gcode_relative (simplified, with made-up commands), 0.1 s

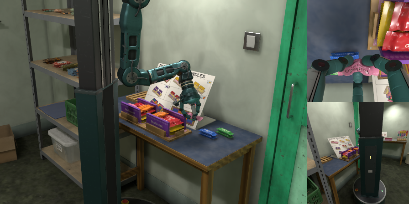R 317 137 114, 12 21 -97, -50 86 12, 21, tips 0 -19 152, 16 9 152, -17 10 152. Base. Camera 614 -1328 730, -30 89 -34, 95 32 1

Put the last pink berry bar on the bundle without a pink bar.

G91 G1 X-23.0 Y5.8 Z4.0 A2.3 B-1.6 C-0.1 S18.9
